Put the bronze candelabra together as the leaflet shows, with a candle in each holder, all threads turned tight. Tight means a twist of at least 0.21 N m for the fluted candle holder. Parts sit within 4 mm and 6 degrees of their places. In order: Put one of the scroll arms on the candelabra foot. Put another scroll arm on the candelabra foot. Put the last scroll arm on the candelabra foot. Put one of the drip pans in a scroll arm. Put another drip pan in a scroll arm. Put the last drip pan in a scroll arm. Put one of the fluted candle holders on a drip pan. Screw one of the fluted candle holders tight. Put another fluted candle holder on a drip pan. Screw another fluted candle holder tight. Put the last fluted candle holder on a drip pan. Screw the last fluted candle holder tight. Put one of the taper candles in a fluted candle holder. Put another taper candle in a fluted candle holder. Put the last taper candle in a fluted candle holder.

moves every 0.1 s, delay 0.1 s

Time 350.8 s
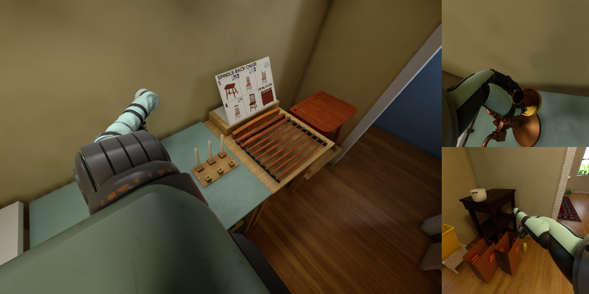C550 R662611130556567549566500425000t554581567i519568588m504570594e549596124 L400646400499600497600501491021t512478604i520442605m505445605e421591324 E554550

L500498501500515499500t503475491i498514496m500511496
L500498501500516499500t502472489i498516495m500512495
L501498502500517500500t501469486i497518494m500513494
L501498502500514500500m500512494
Lt500470487
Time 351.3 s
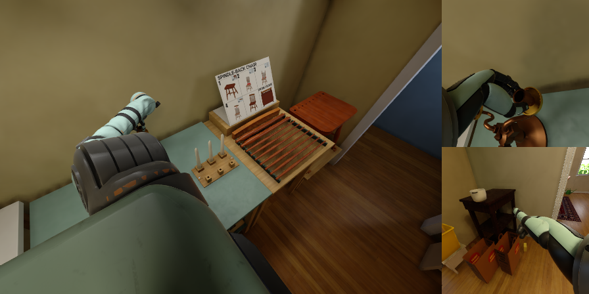C550 R662611130556567549566500425000t554581567i519568588m504570594e549596125 L400646400499600497593500463020t515478604i520442605m505447604e415589319 E554550

Lm500511495
hold
L502498503501501500500
hold
hold
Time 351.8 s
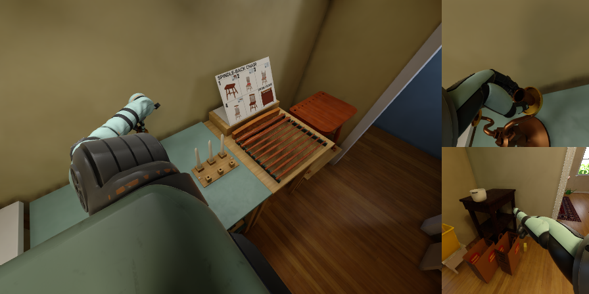C550 R662611130556567549566500425000t554581567i519568588m504570594e549596125 L400646400499600497592500460020t516477604i519442605m505447605e415589319 E554550

L501499501500500500500t498471487
hold
hold
hold
L501499500500500500500t497471487
hold
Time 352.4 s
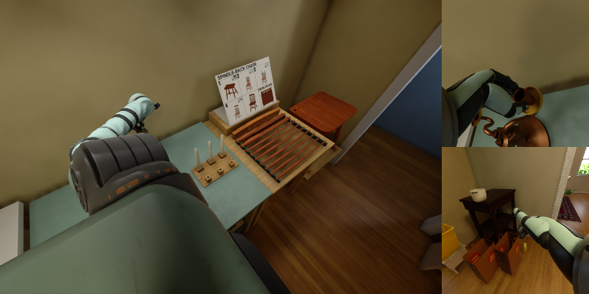C550 R662612130556567549566500425000t554581567i519568588m504570594e549596124 L400646400498600497592501461020t514477604i519442605m505447605e414589318 E554550

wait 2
Lt498476491i499515495m500509496
Lt499491498i500506499m500503499
Lt500501500i500499500m500499500
Lt500501500
Lt500502500i499498500m500498500
Lt500502500i499498500m500497500
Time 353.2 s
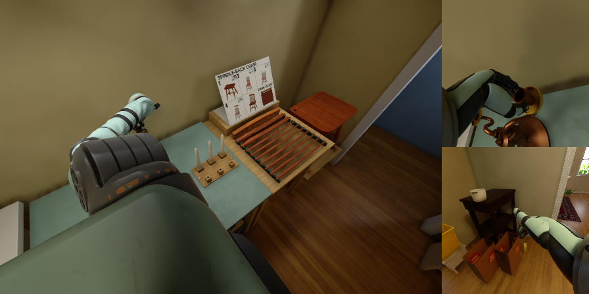C550 R662611130556567549566500425000t554581567i519568588m504570594e549596124 L400646400498600497592500461024t515479604i519440606m505446605e414589318 E554550

L501499501t499505500i500495500m500493500
Lt499509500i500492500m500487500
Lt499507500i501494500m500490500
Li501498500
Lt499502500m500499500
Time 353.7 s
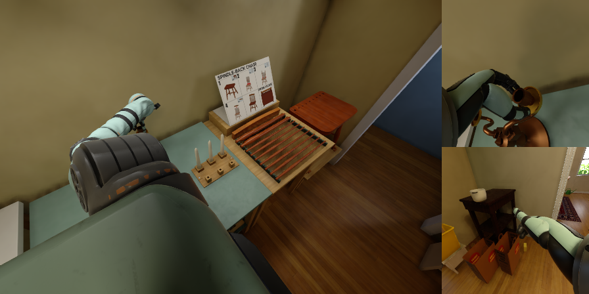C550 R662611130556567549566500425000t554581567i519568588m504570594e549596124 L400646400498600497592500461042t513488604i520433606m505433605e415589318 E554550

hold
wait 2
L502498504t500496500i500505499m500504500
L502498508500501499500t500492500i500504500m500503500
L502498506t500498500i500502500m500501500
Lt500495500i500503500m500502500
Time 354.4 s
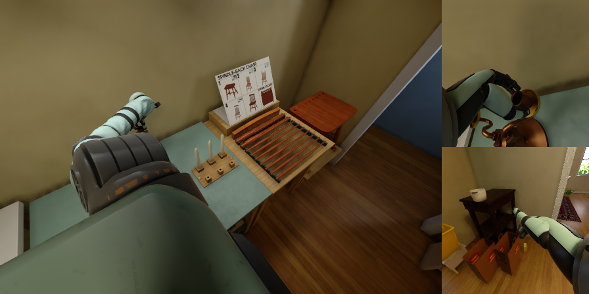C550 R662611130556567549566500425000t554581567i519568588m504570594e549596124 L400646402499600497592499460035t513483604i520436605m505436605e416589320 E554550

Lt501485497i499508499m500508499
Lt500498500i500502500m500501500
Lt500502500i500501500m500501500
L500499499i500504501m500499501
L499499498i500504500
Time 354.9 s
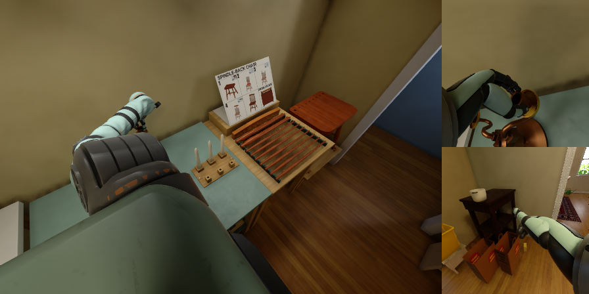C550 R662612130556567549566500425000t554581567i519568588m504570594e549596124 L400646402499600497592500460029t513482604i520441605m505439605e415589320 E554550

Li500505500m500499500
L501499500500501500500t500496500i500503499m500502499
L501498500500507500500t501487498i499507498m500506498
L501498499500513500500t501484497i499508498m500508498
L500498499500515500500t501486497i499508498
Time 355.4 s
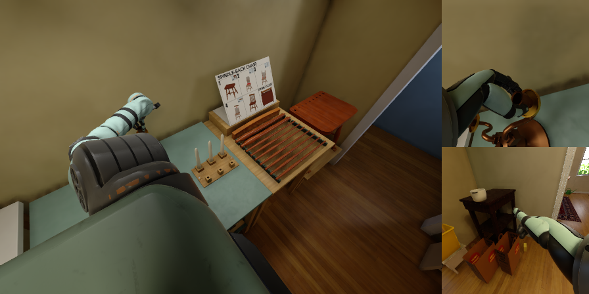C550 R662611130556567549566500425000t554581567i519568588m504570594e549596124 L400646401499600497587500451024t514479604i520444605m505442604e413588317 E554550

L500498500500515500500t500483495i499512497m500506498
L500498500500509500500t499480494i498513496m500507498
Lt499477492i498515495m500509497
Lt499474490i498516494m500510496
L501499500500501500500t499472489i498518494m500511496
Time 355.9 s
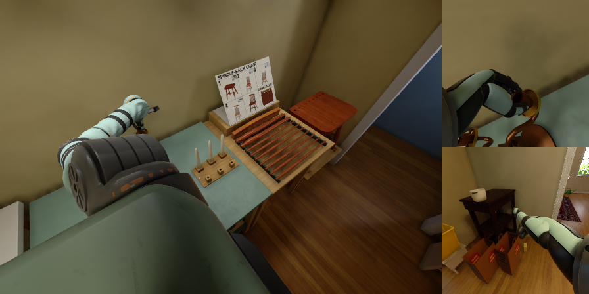C550 R662611130556567549566500425000t554581567i519568588m504570594e549596124 L400646401499600497580499439022t516478604i520444605m505443604e411587315 E554550

Lt499470487i497518493m500512495
hold
L500499500500501500500
L500499500500506500500
L499498499500510500500
L499498499500508500500
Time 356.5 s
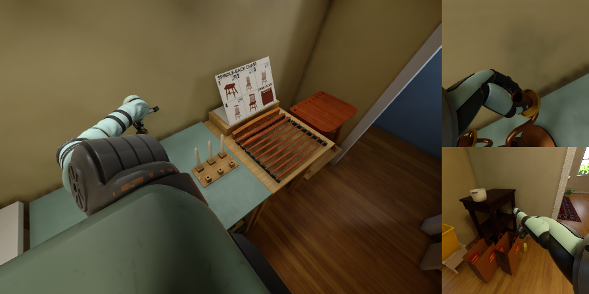C550 R662611130556567549566500425000t554581567i519568588m504570594e549596124 L400646401499600498576499434021t516478604i520444605m506444604e409586314 E554550

L500499499t497471487
hold
hold
L500499500500506499500t495471488m499511496
L500499500500511499500
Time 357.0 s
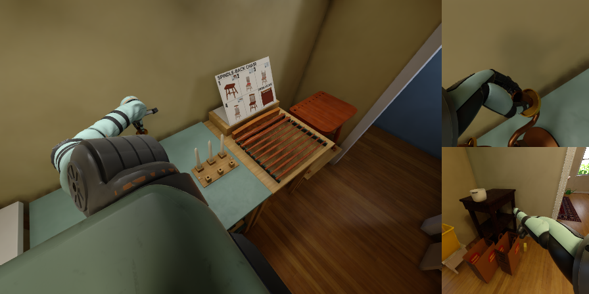C550 R662611130556567549566500425000t554581567i519568588m504570594e549596124 L400646401499600498570499429021t517478604i519444605m505444604e408585313 E554550

L500498499500508500500
Lt494471488
hold
L500499500500501500500t493471487
hold
Lt498479492i499514495m500508497
Lt497492498i500505499m500503499
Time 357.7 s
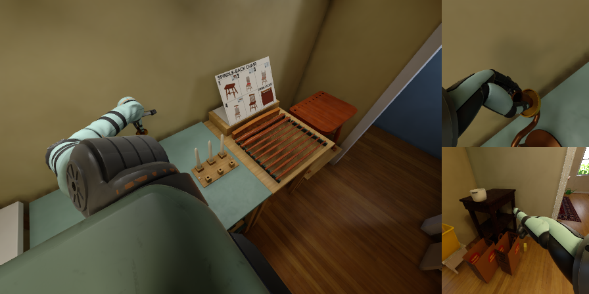C550 R662611130556567549566500425000t554581567i519568588m504570594e549596124 L400646401499600498565499424021t518478604i519444605m504444604e407584312 E554550

Lt500501500i500499500m500499500
Lt499501500i500499500
Lt499502500i500498500m500498500
Lt499502500i500498500m500498500
Lt498506500i500495500m500494500
Lt496509500i500492500m501491501
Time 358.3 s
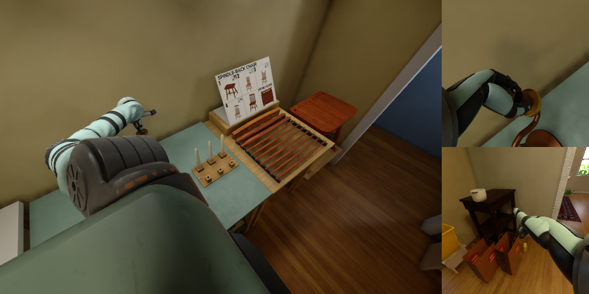C550 R662611130556567549566500425000t554581567i519568588m504570594e549596124 L400646401499600498565499424029t518482604i519439606m504441604e407584312 E554550

Lt496507500i500494500m501493501
Lt496503501
Lt498500500
Lt498500500
Lt499500500
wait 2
L501494500500495500500t500501500i500498500m500498500
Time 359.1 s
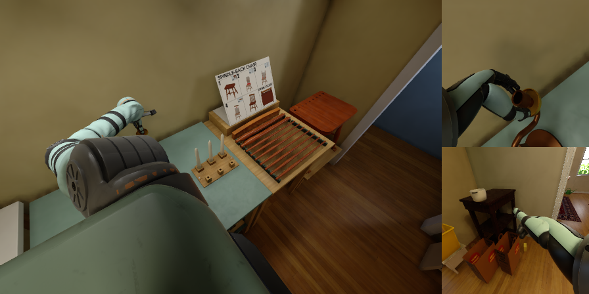C550 R662611130556567549566500425000t554581567i519568588m504570594e549596124 L400646401499600498565499424042t513488605i520434606m505434605e407584312 E554550

L501488500500490500500
L501483500500486500500
L501478501500484500500
L501471501499487500500
L501466501499492501500e496486505
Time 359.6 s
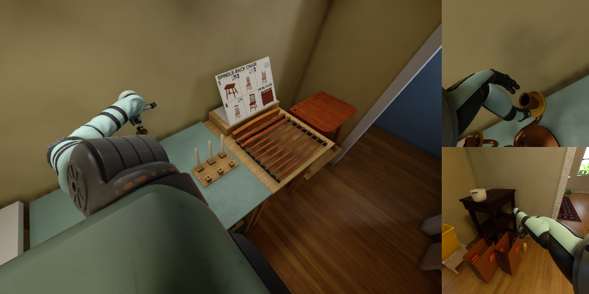C550 R662611130556567549566500425000t554581567i519568588m504570594e549596124 L400637401500600498580499440045t513489605i520432606m505432605e408583314 E554550

L501467500500496501500
L501472500
L501483500
hold
hold
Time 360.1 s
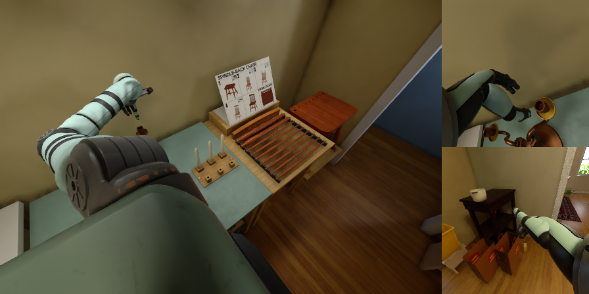C550 R662612130556567549566500425000t554581567i519568588m504570594e549596124 L400624401500600498583499444045t513489605i520432606m505432605e406578315 E554550

hold
hold
B499500501
B494496510
B485488527
B476481544
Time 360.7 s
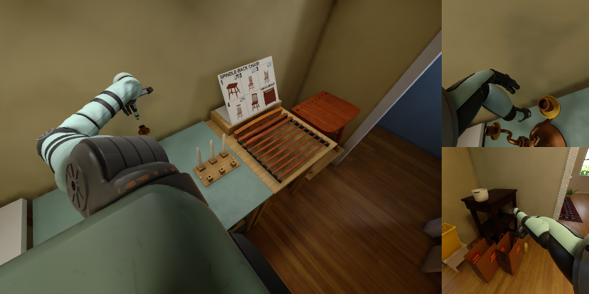C551 R662611129556567548566499425000t554581567i519568588m504570594e549596121 L399625400499600497583499444045t513489605i520432606m505432605e405578312 E554550

B470476554
B468475556
B472478550
B479483537
B489491520
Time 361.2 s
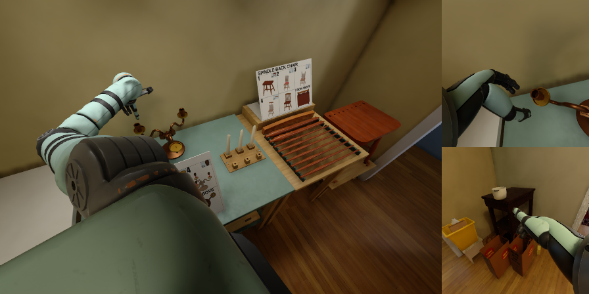C550 R663612131557566549566500425000t554581567i519568588m504570594e551596128 L401623402500600499583499444045t513489605i520432606m505432605e408578319 E554550

B494498512
B489501522
B479501538
B472500550
B469500556
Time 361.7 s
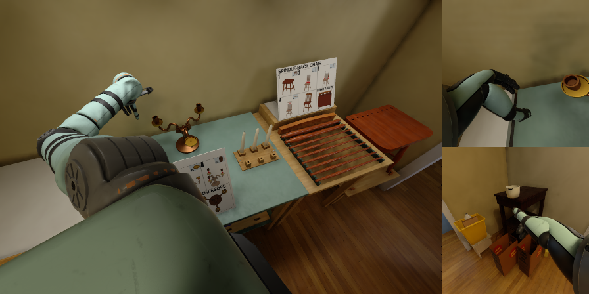C551 R661611128556567548566500425000t554581567i519568588m504570594e547596121 L399625399499600497583499444045t513489605i520432606m505432605e403578311 E554550

B470500554
B476500543
B485500527
hold
hold
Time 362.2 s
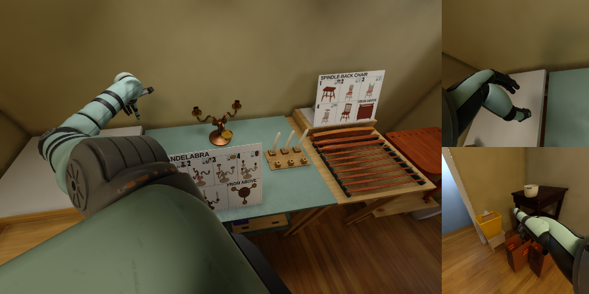C550 R664612131556566549566500425000t554581567i519568588m504570594e552596126 L401624402500600498583499444045t513489605i520432606m505432605e408578318 E554550

hold
hold
hold
hold
hold
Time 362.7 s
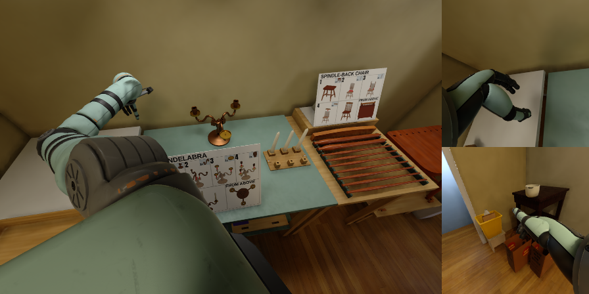C550 R662611130556567549566500425000t554581567i519568588m504570594e550596124 L400624401500600498583499444045t513489605i520432606m505432605e406578315 E554550

hold
hold
L502499502
L498501496
L491507485501501500500
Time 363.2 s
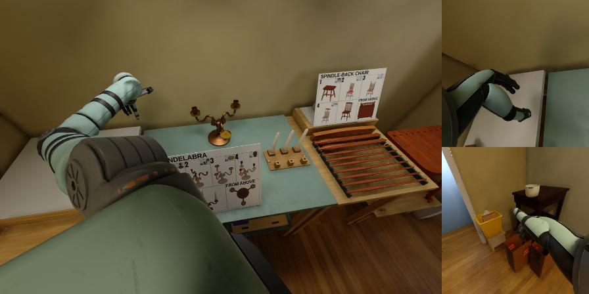C550 R662612129556567549566500425000t554581567i519568588m504570594e549596124 L399625400499600498583499444045t513489605i520432606m505432605e405578314 E554550

L485515475501502500500
L482521468501502500500
L482526465501502499500
L486532464
L491538465
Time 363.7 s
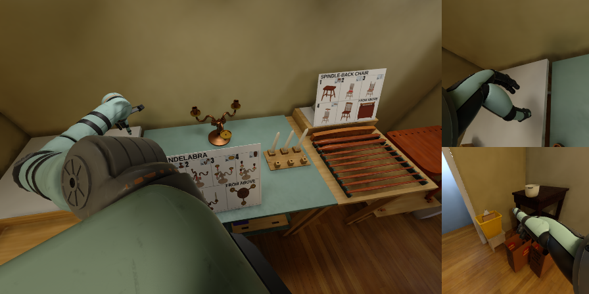C550 R662612130556567549566500425000t554581567i519568588m504570594e550596125 L391638383500600500581500442045t513489605i520432606m505432605e401583296 E554550

L498541467
L506543469
L513544473e509519480
L517543478e512519486
L518539484e514520490
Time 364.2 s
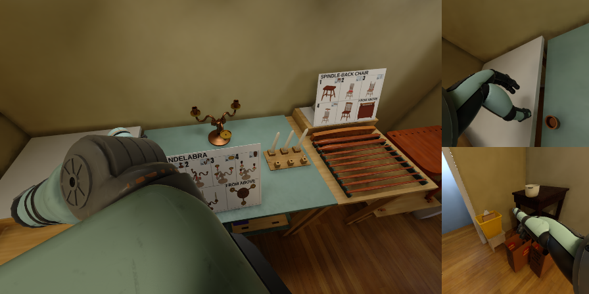C550 R662612130556567549566500425000t554581567i519568588m504570594e550596125 L394662367500600500581500442045t513489605i520432606m505432605e405593284 E554550

L515534489e513518495
L510529494e511514499
L505521498e508509502
L501510500
L500502500
